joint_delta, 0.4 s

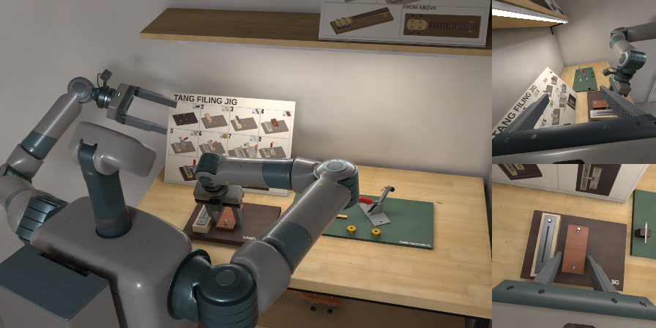R joints 90 7 -96 109 -113 83 88, 549 102 38, 33 10 -94, 28 -96 0, 62. L joints 43 63 -12 104 117 -68 141, 609 326 304, 42 -84 -34, -90 -42 -8, 128. Torso joints 687. Base. Camera -518 -696 1114, 69 47 -55, 53 -85 -6

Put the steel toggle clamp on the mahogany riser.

R513501504503514501499500 B500500500
